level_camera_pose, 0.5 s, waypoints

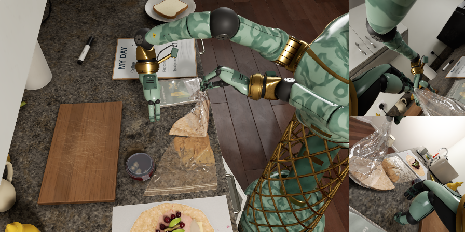R -71 730 607, 0 100 0, 6 0 -100, 43, tips 13 11 104, 18 67 105, 3 67 105. L 65 626 598, -72 67 18, 65 74 -17, 0, tips 13 -37 105, 18 -46 107, 3 -40 105. Camera 779, -2 78 62, 100 2 0
R482683402500600500506500400043t500500500i500500500m500500500 L516656399428567518565574483000t500500500i500500500m500500500

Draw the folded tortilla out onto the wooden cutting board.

R491685398500600500506500400045t500499500i500501500m500501500 L525671399421557522555582485000t501482493i499514495m501505497
